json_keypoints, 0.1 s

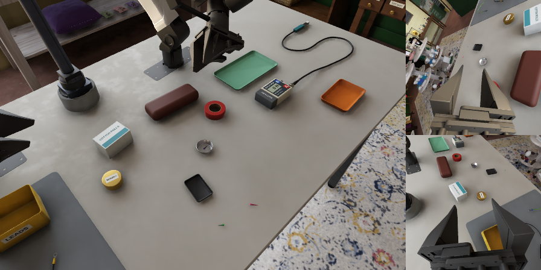R 196 -172 158, 46 72 -52, 89 -40 24, 75. L 287 197 156, 59 -70 -41, -65 -11 -75, 42. Camera 672 -188 537, -46 46 -76, 72 69 -2
{"right": {"points": [140.5, -258.7, 220.0, 153.9, -153.5, 146.4, 238.1, -191.2, 169.2]}, "left": {"points": [216.6, 280.5, 205.5, 267.0, 193.6, 132.9, 307.5, 200.4, 179.2]}}

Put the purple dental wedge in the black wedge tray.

{"left": {"points": [243.3, 268.6, 210.6, 293.2, 188.9, 131.7, 321.0, 180.6, 174.8]}}
